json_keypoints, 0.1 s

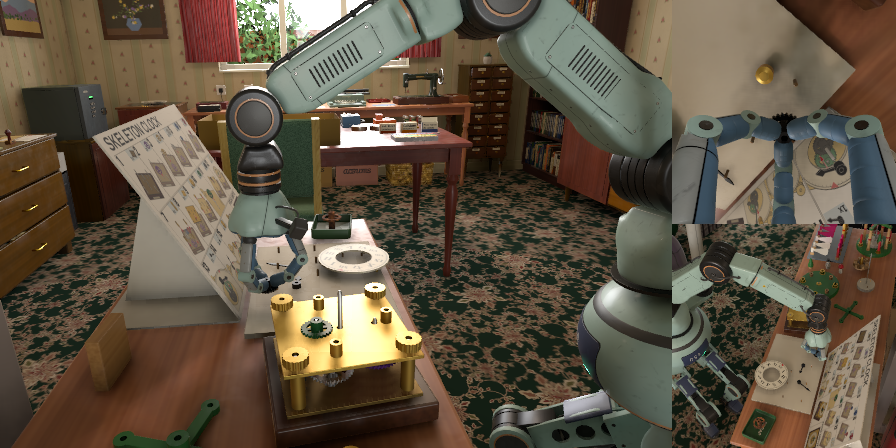R 515 249 39, 0 1 -100, 87 49 1, 8, tips 0 -12 131, 11 6 132, -11 6 132. Base. Camera 200 816 360, 32 -89 -33, -94 -33 -2
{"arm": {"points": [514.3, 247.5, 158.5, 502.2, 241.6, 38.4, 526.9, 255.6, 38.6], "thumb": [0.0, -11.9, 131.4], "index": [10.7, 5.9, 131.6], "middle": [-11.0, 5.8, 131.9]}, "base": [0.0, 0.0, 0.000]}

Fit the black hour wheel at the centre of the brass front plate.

{"arm": {"points": [514.4, 248.0, 192.2, 505.9, 244.1, 72.1, 523.3, 253.9, 72.3], "thumb": [0.0, -7.3, 128.9], "index": [3.4, 2.5, 126.6], "middle": [-3.6, 1.6, 126.9]}}
